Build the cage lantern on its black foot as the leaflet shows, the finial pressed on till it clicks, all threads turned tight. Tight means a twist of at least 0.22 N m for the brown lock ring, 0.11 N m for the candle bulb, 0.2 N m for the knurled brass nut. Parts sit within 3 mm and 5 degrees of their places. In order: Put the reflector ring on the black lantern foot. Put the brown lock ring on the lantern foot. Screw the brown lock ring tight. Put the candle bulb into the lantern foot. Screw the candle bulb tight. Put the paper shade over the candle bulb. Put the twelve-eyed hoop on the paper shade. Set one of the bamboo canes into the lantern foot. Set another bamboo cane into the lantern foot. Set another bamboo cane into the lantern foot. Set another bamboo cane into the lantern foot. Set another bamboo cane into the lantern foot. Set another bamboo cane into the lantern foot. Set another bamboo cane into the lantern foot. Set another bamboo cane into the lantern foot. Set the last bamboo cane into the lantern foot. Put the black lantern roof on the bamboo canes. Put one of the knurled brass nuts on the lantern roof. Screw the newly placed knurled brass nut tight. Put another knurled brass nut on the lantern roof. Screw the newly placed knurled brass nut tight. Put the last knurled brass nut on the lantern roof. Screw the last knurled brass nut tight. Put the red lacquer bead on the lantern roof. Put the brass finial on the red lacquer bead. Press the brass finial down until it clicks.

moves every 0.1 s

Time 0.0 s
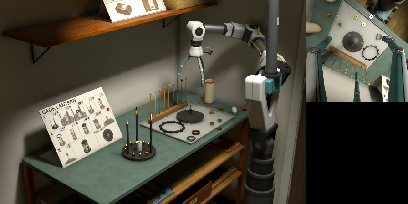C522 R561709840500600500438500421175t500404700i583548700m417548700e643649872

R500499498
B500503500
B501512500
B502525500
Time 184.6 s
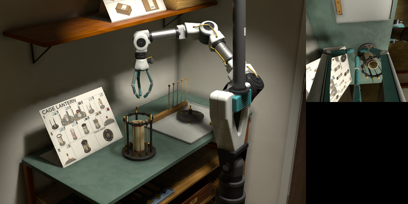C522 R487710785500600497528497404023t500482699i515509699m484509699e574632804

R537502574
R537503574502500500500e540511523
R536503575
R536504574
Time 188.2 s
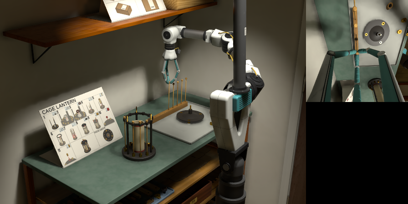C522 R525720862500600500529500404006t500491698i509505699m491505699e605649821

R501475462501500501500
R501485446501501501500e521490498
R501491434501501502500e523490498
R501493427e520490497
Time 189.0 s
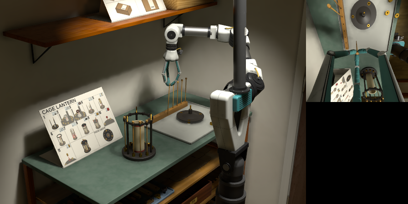C522 R524710826497600502527503404006t500491698i509505699m491505699e615641819

R488479427500500502500e489481491
R484474430500500502500
R480470433500501502500
R476466436500501502500
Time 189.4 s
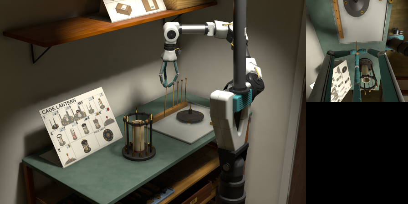C522 R518702800494600503526505404006t500491698i509505699m491505699e609633815

R472462439500501502500
R469459444500501502500e466472477
R466456448500501502500e465471473
R464453451500501503500
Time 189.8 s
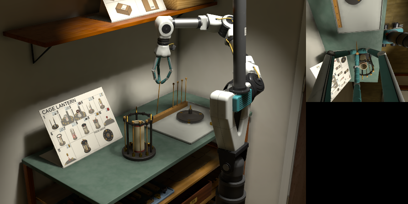C522 R509691784493600504525506403006t500491698i509505699m491505699e597623807

R463452453501500503500
R462451455
R462451455501500502500
R461452455501501502500
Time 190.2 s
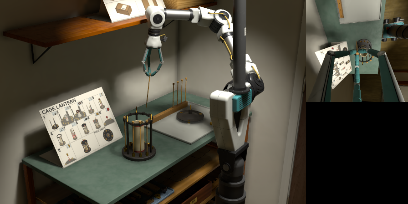C522 R495673767490599505525507403006t500491698i509505699m491505699e584615796

R461453454501501503500
R460463453m517492493
R459479451501501503500e462491458
R464503457
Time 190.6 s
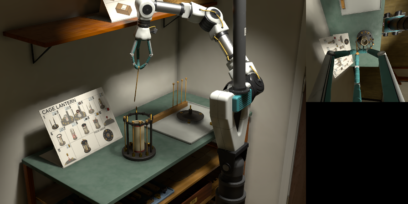C522 R481661753488599506523509403006t500492698i509505699m491506699e570610782

R473525468
R485537481500500502500
R493537492
R499527496
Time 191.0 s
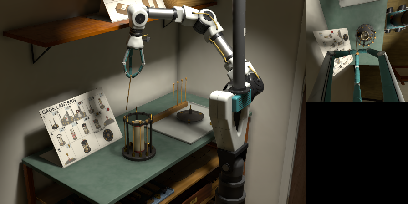C522 R474669745487599507523510403006t500492698i509505699m491506699e564612778

R501514498
hold
R500501498
hold
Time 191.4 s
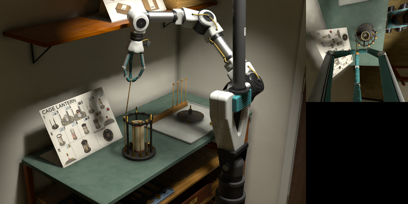C522 R474674745485599506523510403006t500492698i509505699m491506699e564613780

hold
R499504499500500499500
R498508499
R498512500
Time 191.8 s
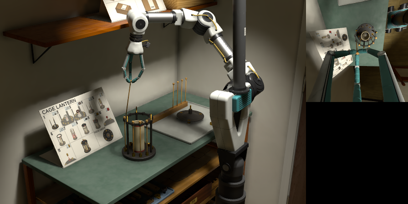C522 R474675745486599506523509403006t500492698i509505699m491506699e563613780

R498512500t500510497i483491493m517491493
hold
hold
hold
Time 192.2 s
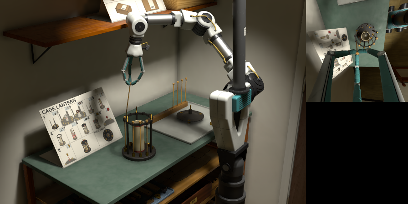C522 R473679745486599506523509403006t500491699i509505699m491505699e563614780

R500500498
hold
hold
hold
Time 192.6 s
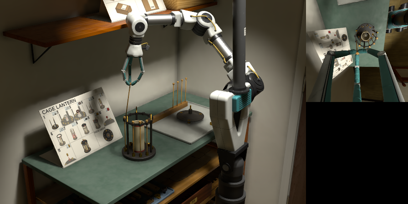C522 R473679745486599506523509403006t500491699i509505699m491505699e563614781

R499509499
R497519500
R495533502
R493540503500500499500
